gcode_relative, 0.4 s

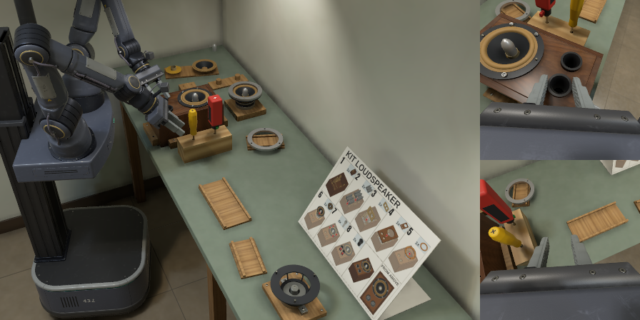R 438 -229 1020, 69 1 -73, 1 -100 0, 36. L 365 74 942, 51 -57 -64, -75 -66 0, 41. Base. Camera 502 -1731 2109, 7 77 -63, 100 -9 0

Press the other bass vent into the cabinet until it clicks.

T1 G91 G1 X-0.3 Y-0.1 Z0.1
T2 G91 G1 X-0.6 Y0.2 Z-3.2 A0.0 B0.0 C0.0 S31.1
